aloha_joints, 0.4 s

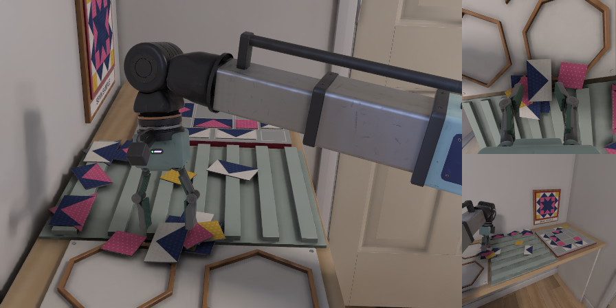R joints -18 95 118 115 12 -105 80, 655 245 55, -23 14 -96, 85 51 -13, 58. Torso joints 546. Base. Camera 141 730 510, 57 -70 -44, -76 -65 4
[-0.315, 1.654, 0.118, 0.115, 0.210, -1.827, 1.391, 0.61, 0.546, 0.000, 0.000, 0.000]

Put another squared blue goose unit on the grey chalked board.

[-0.315, 1.631, 0.118, 0.114, 0.209, -1.804, 1.387, 0.61, 0.546, 0.000, 0.000, 0.000]
